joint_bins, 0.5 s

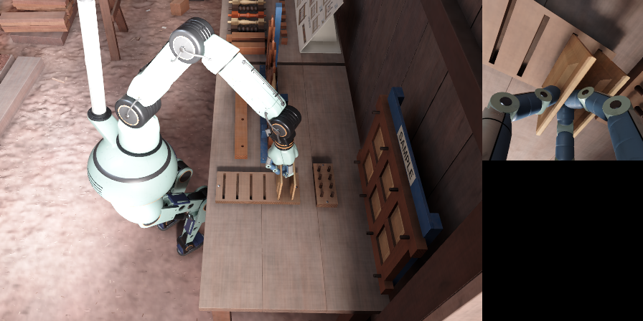R joints 64 24 97 14 53 -32, 217 -460 117, 3 -2 -100, 76 -64 4, 2, tips 0 -11 145, 5 7 143, -5 7 143. Torso joints 164. Base. Camera -404 -997 1289, 37 45 -81, 77 -64 0

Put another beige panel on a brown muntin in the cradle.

130 108 96 131 173 133 53 128 128 128 128 128 128 128 128 128 128 128 128 128
